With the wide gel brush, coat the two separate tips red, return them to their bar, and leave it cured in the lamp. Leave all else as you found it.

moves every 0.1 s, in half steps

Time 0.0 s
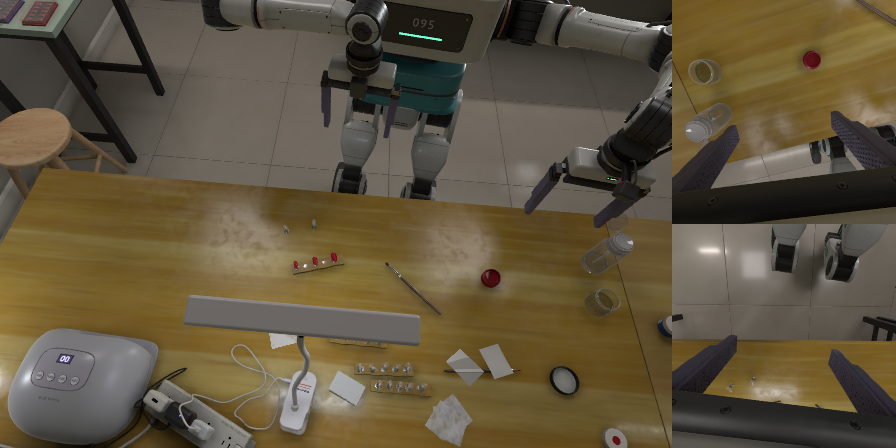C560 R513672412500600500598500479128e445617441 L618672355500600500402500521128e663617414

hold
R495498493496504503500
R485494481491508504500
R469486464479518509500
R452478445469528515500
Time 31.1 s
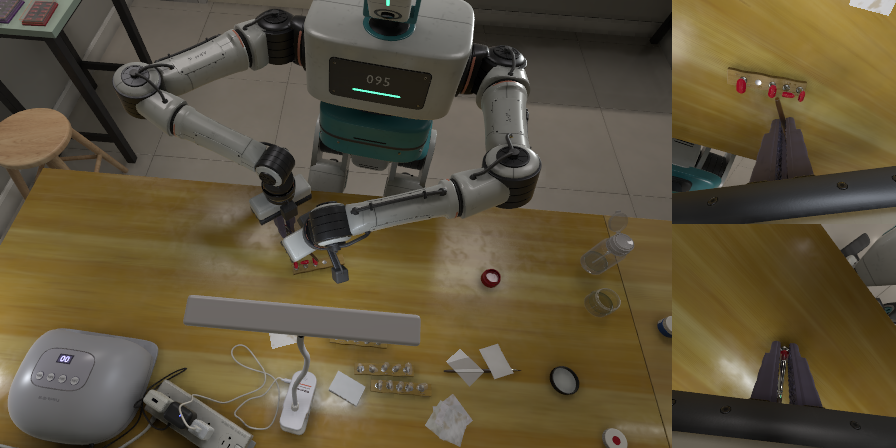C560 R472719369500600500583500556012e406638401 L484701351478592532417500444007e571628347

L500502500
L505500496
L507500490
L507500490
L506500489
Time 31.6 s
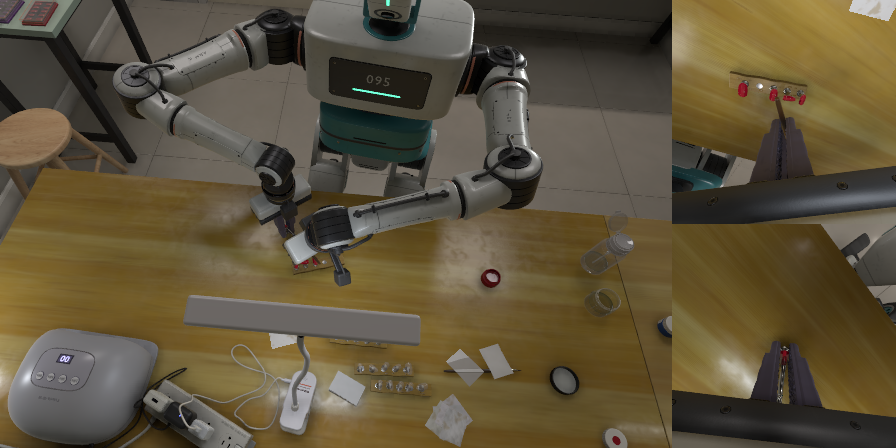C560 R472719369500600500583500556012e406638402 L485701349478592532417500444007e572629347

L506500489
L506502489
L506504492
L506504492
L506500492
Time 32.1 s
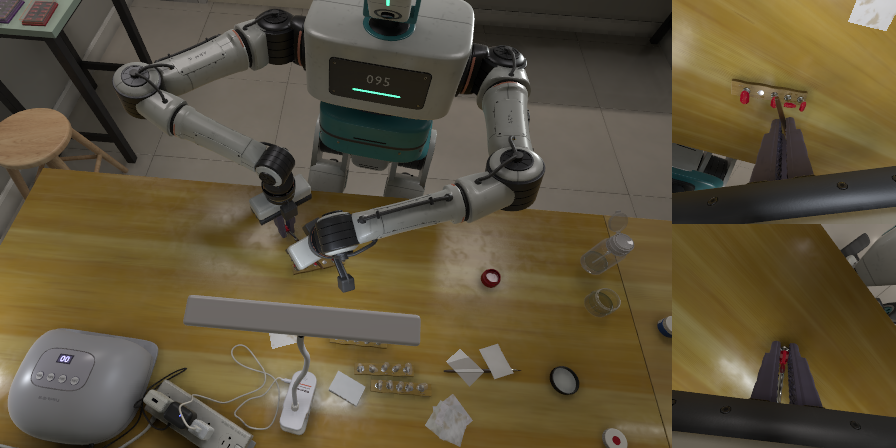C560 R472719369500600500583500556012e406638401 L487701347478592532417500444007e573629347

L504494493
L504488493502500501500
L507488490504500505500
L511494488508500506500
L508498493507500504500
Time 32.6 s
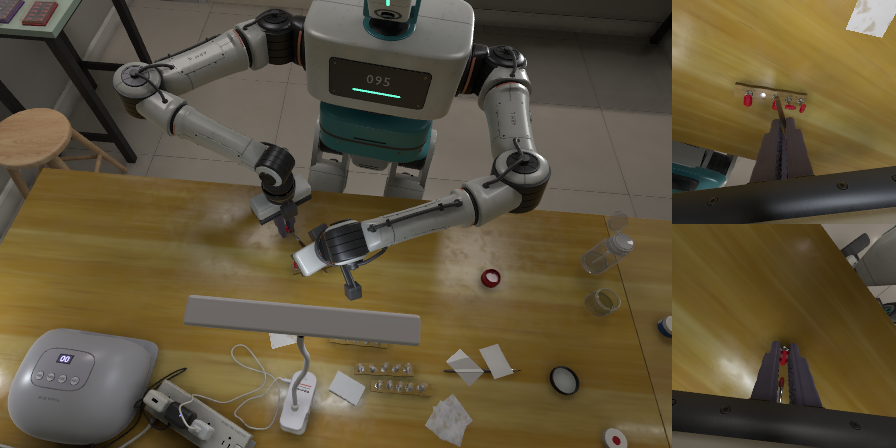C560 R472719369500600500583500556012e406638402 L489699344476590536417500444007e575630346

hold
L500500500500500500500
hold
L499500502
L493502510498500499500e496488503
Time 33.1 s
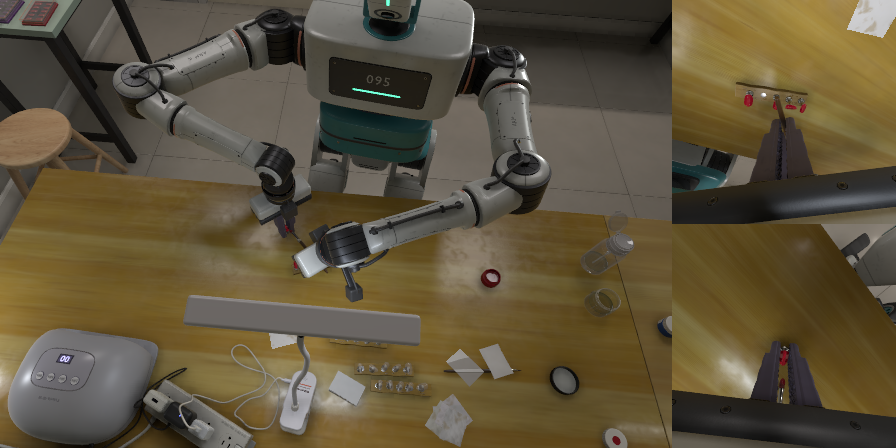C560 R472719369500600500583500556012e406638402 L489699345475590536417500444007e575631346

L486504518495500497500
L481504524494500495500
L480506526494500495500
L484508518
L491510509
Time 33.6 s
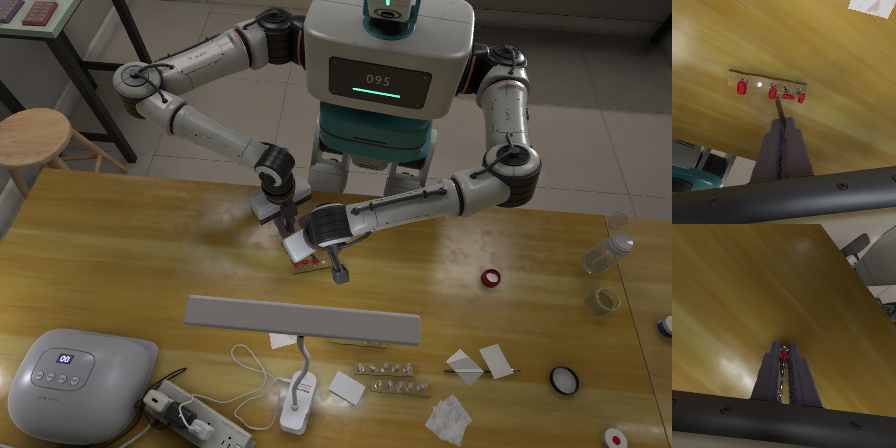C560 R472719369500600500583500556012e406637401 L484701350479592532417500444007e571628347

L499506502
L504502497
L503500495
L503500495
L503502495498500499500
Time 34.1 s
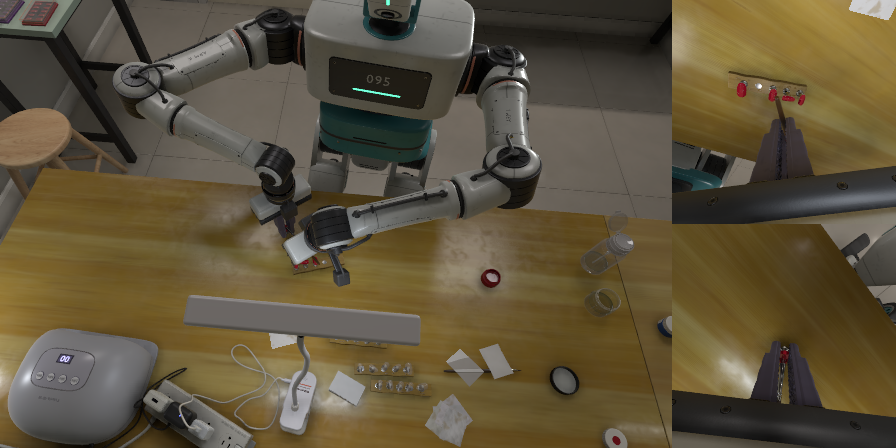C560 R472719369500600500583500556012e406637401 L485701350478592532417500444007e571628347

L503502495
L505496496
L505492494
L509492487504500502500
L515496481507500504500
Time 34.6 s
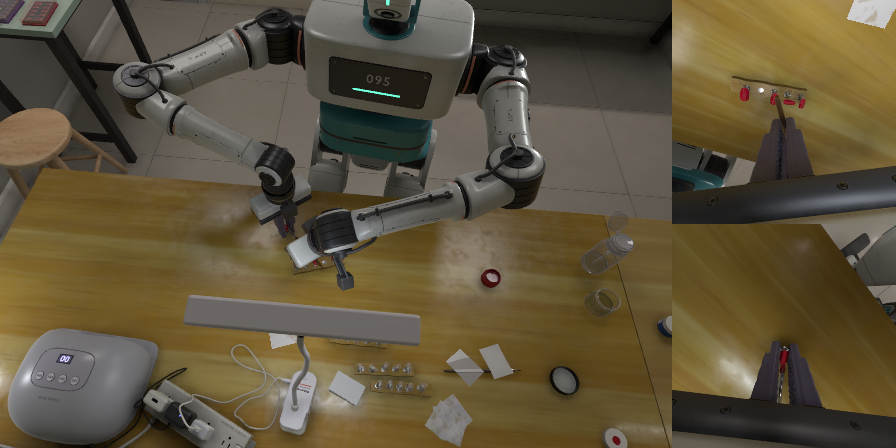C560 R472719369500600500583500556012e406637401 L487700347478592533417500444007e572628347

L517498480506500505500
L514500482504500505500
L507500490504500502500
L501500498
hold
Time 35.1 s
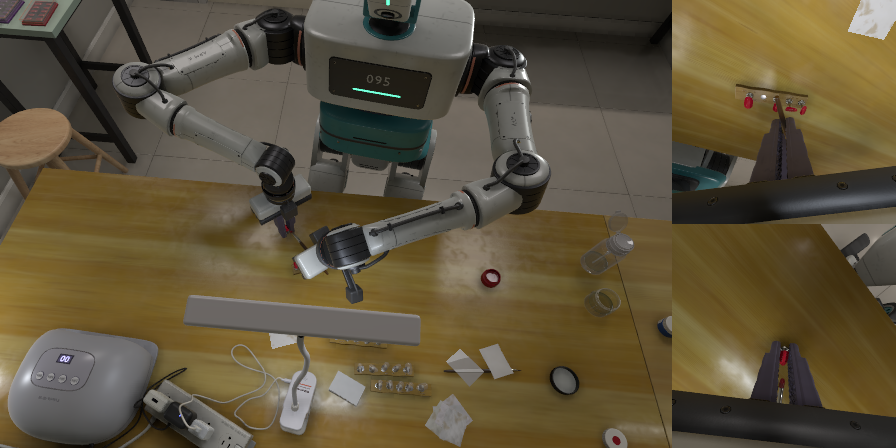C560 R472719369500600500583500556012e406637401 L489700344476590536417500444007e575631346

hold
L506494489
R500500500 L515486481
R500490500 L533476468502498501500
R500476500500502500500 L551470459504498505500
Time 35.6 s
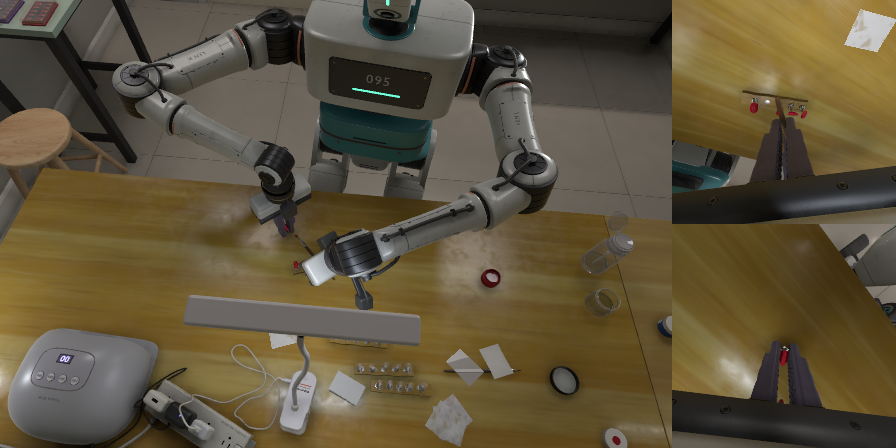C560 R472718369500600500583500556012e406637402 L494696339475589537418500443007e578630346

R507466495500514500500 L574478467509496509500e569496498
R513462489500530500500 L594494480512492511500
R520466483500544500500 L602504486512492511500
R524472481500552500500 L603512489515492510500
R523478478500554500500e524480476 L599520489515492510500
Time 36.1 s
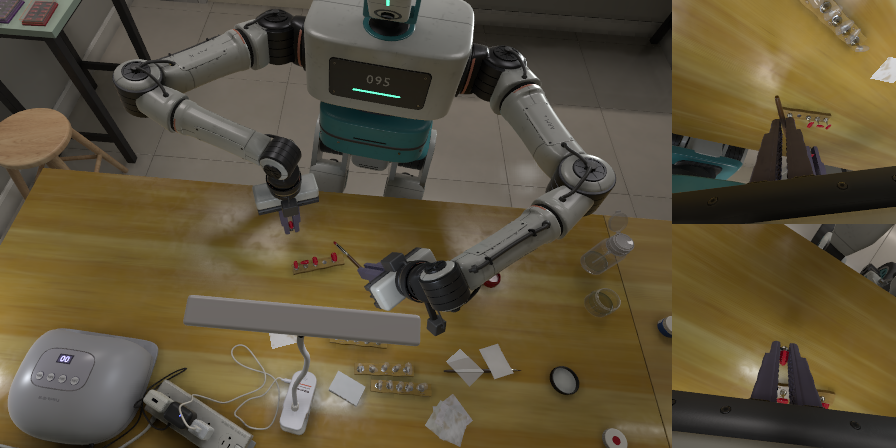C560 R476709365500600500597500523012e408633398 L520696333462581544422498437007e603634347

R523480478500554500500 L597526488515494510500
R525482479500554500500 L596532489515494510500
R525486479500554500500 L594536489513494509500e556528523
R525490479500554500500 L585538488511494508500e546524524
R524490481500554500500 L573536491510494507500e532524517
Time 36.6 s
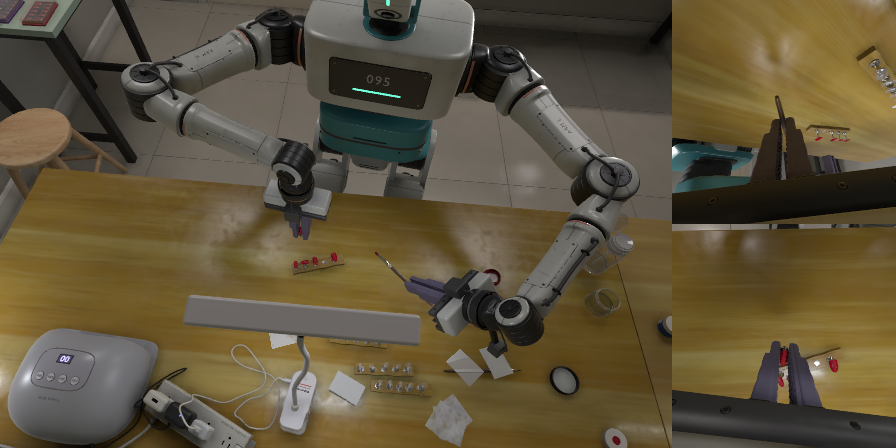C560 R483704359500600500596500471012e415630392 L545705329452571551427499432007e621642354

R523494478500554500500 L551528493509496505500
R523498478500554500500 L531520496
R524500481500554500500 L513508498502500501500
R524502481500554500500 L504502500500500500500
R525506479498554499500
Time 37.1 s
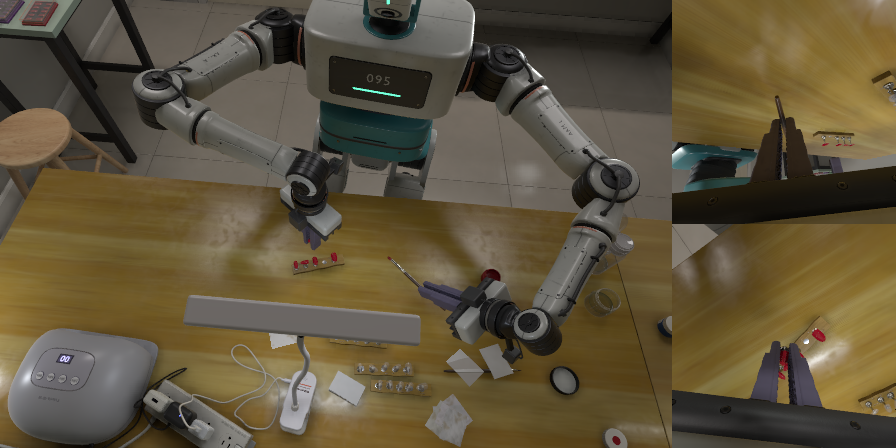C560 R489704353500600500568500427012e422629387 L551708329450569553427500431007e624645355

R525508479498554499500
R524510481500554500500
R522512480500552500500
R518512482500544500500e525498486
R513510489500532500500
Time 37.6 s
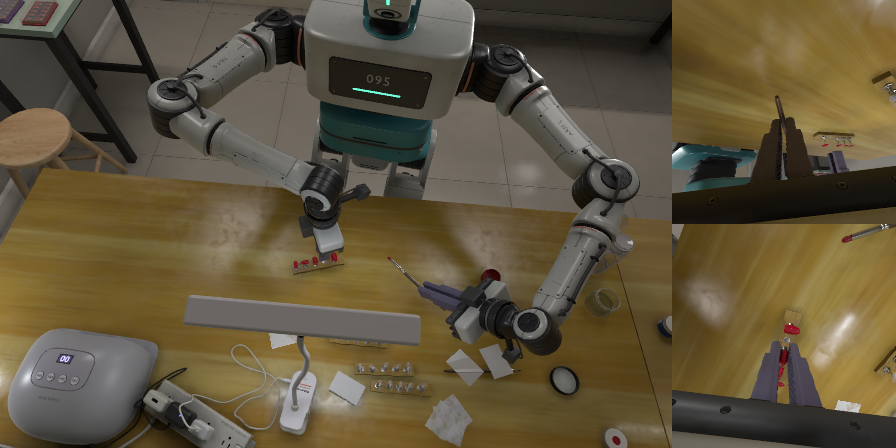C560 R495707348500600501528501404012e429629382 L551709329450569553427500431007e624645355

R507504495498516499500
hold
hold
hold
R500512500500500500500 L500512500
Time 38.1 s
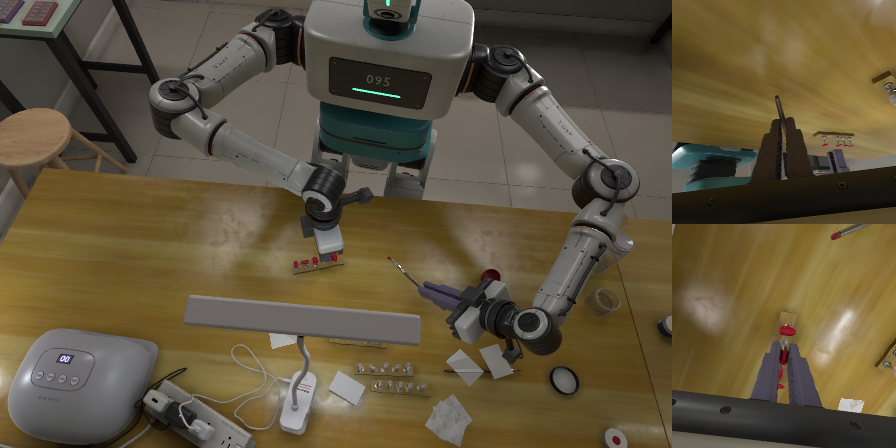C560 R496708347500600500524500403012e429629382 L551709329450569553427500431007e624646355

R500524500500502500500 L500524500
R500532500 L498532499
R501534498 L498534499
R500530500 L500528500
R500520500500500500513 L502518501500500500523
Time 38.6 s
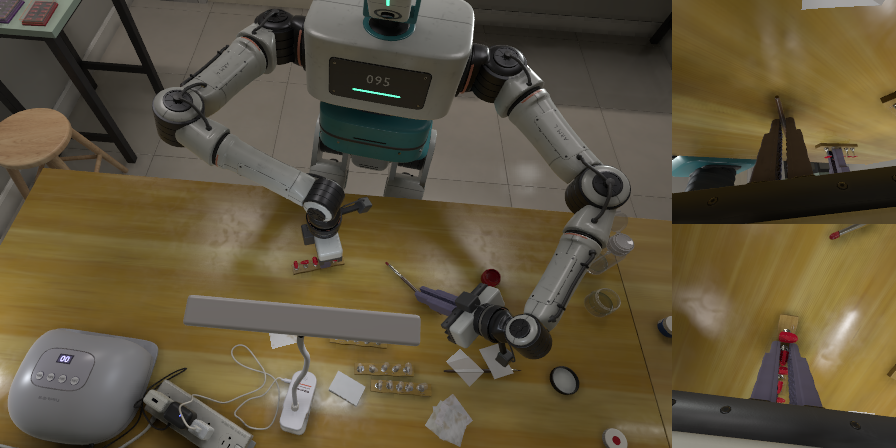C560 R496716347500600500523500403012e430633381 L551716329450568553427500431007e622649355

R500508500 L500508500
hold
hold
hold
hold
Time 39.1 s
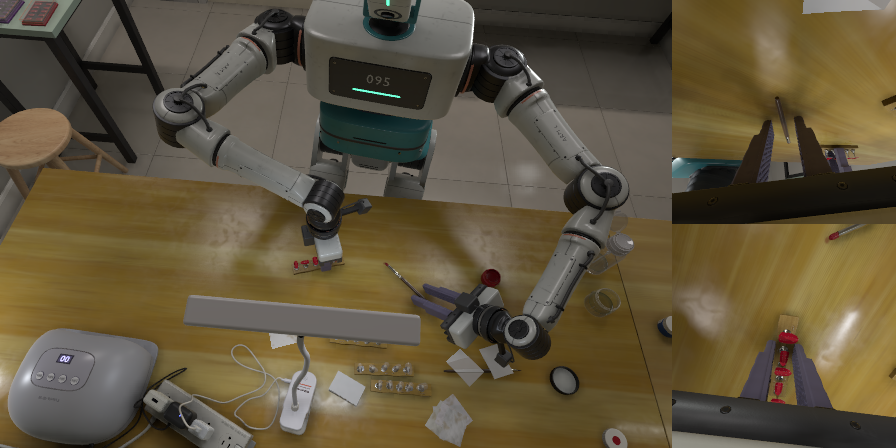C560 R496717347500600500523500403025e430634381 L551717329450568553427500431030e622650355

hold
hold
hold
hold
hold
